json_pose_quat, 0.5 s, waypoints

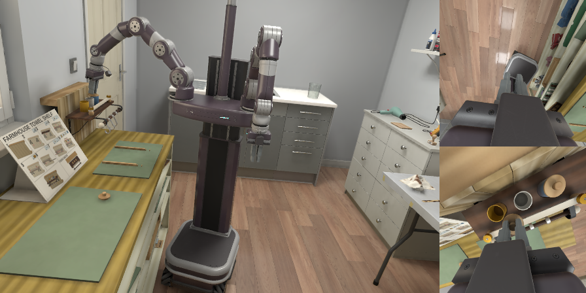R 65 -701 320, 1 -20 -98, -100 -1 0, 14. L 328 260 222, 0 0 -100, 26 -97 0, 13. Base. Camera 1558 368 739, -91 -20 -37, -25 96 10
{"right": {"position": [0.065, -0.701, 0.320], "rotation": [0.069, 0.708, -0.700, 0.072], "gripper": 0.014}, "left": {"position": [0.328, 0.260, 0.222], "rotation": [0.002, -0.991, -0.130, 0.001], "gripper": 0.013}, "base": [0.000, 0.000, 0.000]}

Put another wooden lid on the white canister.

{"right": {"position": [0.032, -0.763, 0.303], "rotation": [0.073, 0.688, -0.718, 0.072], "gripper": 0.000}, "left": {"position": [0.328, 0.259, 0.222], "rotation": [0.002, -0.991, -0.130, 0.000]}}
